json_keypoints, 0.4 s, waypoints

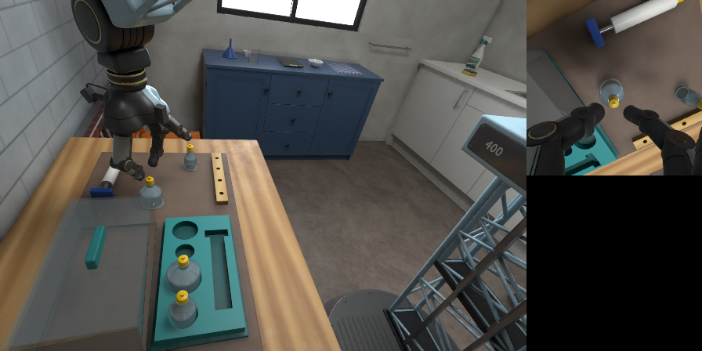R 825 -186 127, -3 -8 -100, -41 -91 9, 24, tips 0 -25 175, 30 122 159, 0 22 178, -30 122 159. Camera 683 320 486, -18 -79 -59, -98 12 14
{"arm": {"points": [828.8, -176.3, 246.5, 834.0, -165.9, 125.0, 815.7, -205.9, 128.8], "thumb": [0.0, -25.0, 175.5], "index": [30.3, 122.2, 159.2], "middle": [0.0, 22.5, 178.0], "ring": [-30.3, 122.2, 159.2]}}

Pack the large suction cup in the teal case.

{"arm": {"points": [825.0, -178.5, 211.3, 830.4, -168.1, 89.8, 811.9, -208.5, 93.7], "thumb": [0.0, -24.7, 175.4], "index": [30.3, 125.1, 156.3], "middle": [0.0, 22.2, 177.6], "ring": [-30.3, 124.8, 156.8]}}
